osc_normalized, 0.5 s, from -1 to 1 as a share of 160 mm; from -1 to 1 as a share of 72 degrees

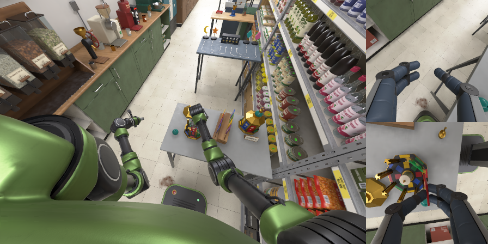R 596 70 211, -10 0 -99, -99 -4 10, 0, tips 0 -6 144, 12 7 146, -12 7 146. L 510 512 211, 51 35 -79, 59 -81 2, 27, tips 0 23 146, 12 -22 147, -12 -21 147. Base. Camera 101 21 1006, 52 15 -84, 27 -96 0

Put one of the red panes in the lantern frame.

[-0.003, -0.005, -0.329, 0.000, 0.000, 0.000, 1.00, 0.000, 0.000, 0.000, 0.000, 0.000, 0.000, 0.000, 0.000, 0.000, 0.000, 0.000, 0.000, 0.000, 0.000, 0.000, 0.56, 0.000, 0.000, 0.000, 0.000, 0.000, 0.000, 0.000, 0.000, 0.000, 0.000, 0.000, 0.000]
